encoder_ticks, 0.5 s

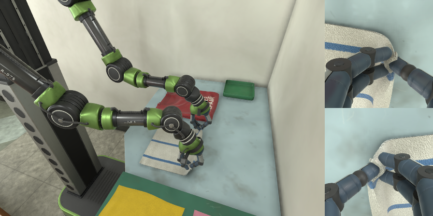R joints -19 28 61 -14 -51 -157, 672 -44 54, -1 0 -100, -100 -1 0, 0, tips 0 -8 144, 12 8 146, -12 6 147. L joints -4 19 73 -9 -54 -166, 653 190 51, -1 0 -100, 99 11 -1, 0, tips 0 19 142, 12 6 142, -12 6 143. Torso joints 698. Base. Camera 768 -481 676, -33 73 -60, 93 37 -6
1837,2363,2739,1885,1470,263,0,0,-8,144,12,8,146,-12,6,147,1998,2268,2881,1951,1438,155,0,0,19,142,12,6,142,-12,6,143,698,0,0,2048

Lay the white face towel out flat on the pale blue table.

1822,2279,2940,1892,1357,248,0,0,23,123,12,-20,130,-12,-22,131,1991,2195,3052,1955,1339,146,0,0,-7,129,12,23,131,-12,24,131,698,0,0,2048
